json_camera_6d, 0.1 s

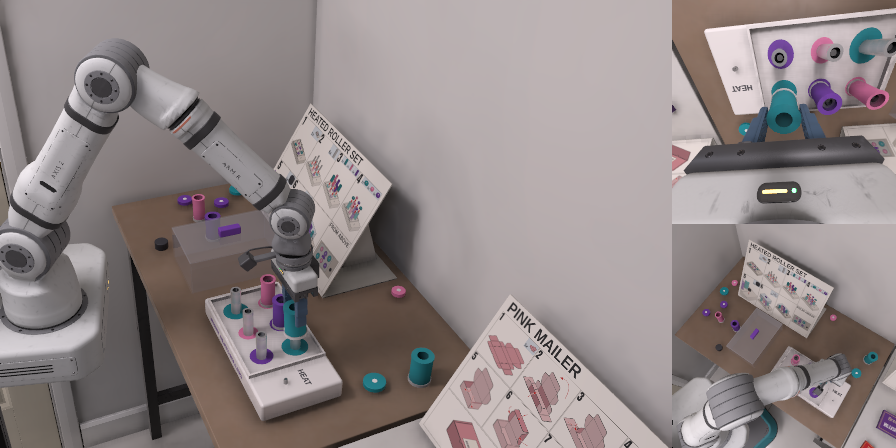R -78 166 1454, -1 82 57, -44 -52 73, 44. Base. Camera 1085, 5 -83 -56
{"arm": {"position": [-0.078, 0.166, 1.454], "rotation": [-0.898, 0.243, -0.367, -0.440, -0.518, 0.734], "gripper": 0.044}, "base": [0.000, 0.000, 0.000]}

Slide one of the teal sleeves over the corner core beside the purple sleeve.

{"arm": {"position": [-0.077, 0.183, 1.466], "rotation": [-0.897, 0.206, -0.392, -0.440, -0.518, 0.734], "gripper": 0.034}, "base": [0.000, 0.000, 0.000]}
